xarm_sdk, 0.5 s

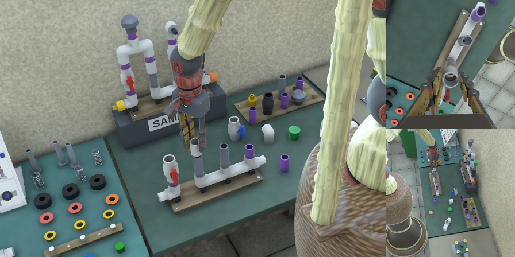R 431 300 213, -1 1 -100, -84 -54 0, 32. Base. Camera -493 565 1087, 73 -21 -65, -34 -94 -9
arm.set_servo_cartesian([431.5, 300.4, 213.0, 179.9, 0.4, -57.5])
arm.set_gripper_position(208)
base.move(0.0, 0.0, 0.0)

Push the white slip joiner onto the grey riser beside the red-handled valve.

arm.set_servo_cartesian([429.7, 299.5, 189.2, 179.9, 0.4, -57.5])
arm.set_gripper_position(6)
base.move(0.1, -0.2, 0.0)
